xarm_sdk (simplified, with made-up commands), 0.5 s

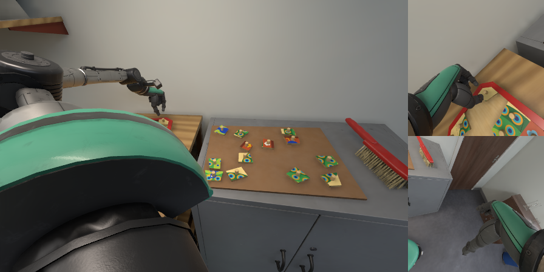R 320 -300 1205, 0 0 -100, 100 0 0, 96, tips 15 -12 123, 21 106 124, 4 106 125, -13 107 122, -28 104 102. L 239 806 981, 1 2 -100, -78 -62 -2, 13, tips 15 -27 125, 15 -67 126, 7 -44 70, -10 -41 62, -22 -41 56. Base. Head 60 35. Camera 80 76 1357, 36 71 -60, 86 -50 -7
right.set_servo_cartesian([319.8, -300.5, 1204.7, -179.7, 0.3, 90.0])
right.set_gripper_position(850)
right.move_thumb(15.0, -12.1, 123.1)
right.move_index(21.1, 105.7, 124.2)
right.move_middle(4.0, 106.3, 125.3)
right.move_ring(-12.5, 106.7, 121.6)
right.move_little(-28.1, 104.4, 102.2)
left.set_servo_cartesian([239.1, 805.7, 981.2, -179.0, 0.7, -51.6])
left.set_gripper_position(118)
left.move_thumb(15.0, -26.8, 124.7)
left.move_index(15.0, -66.6, 125.6)
left.move_middle(6.7, -43.7, 69.9)
left.move_ring(-9.7, -40.6, 62.5)
left.move_little(-21.6, -40.6, 56.0)
base.move(0.0, 0.0, 0.0)
head.move(60.1, 34.7)

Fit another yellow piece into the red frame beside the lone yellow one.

right.set_servo_cartesian([319.6, -300.4, 1204.6, -179.7, 0.2, 90.0])
right.move_thumb(14.9, -12.0, 123.1)
right.move_index(21.1, 105.6, 124.3)
right.move_ring(-12.6, 106.7, 121.6)
left.set_servo_cartesian([235.2, 754.7, 992.1, -180.0, -0.2, -83.8])
left.set_gripper_position(134)
left.move_thumb(15.0, -25.6, 124.7)
left.move_index(14.8, -67.7, 125.7)
left.move_middle(6.3, -43.8, 73.9)
left.move_ring(-9.7, -40.1, 66.1)
left.move_little(-21.7, -39.6, 58.4)
head.move(60.0, 34.7)
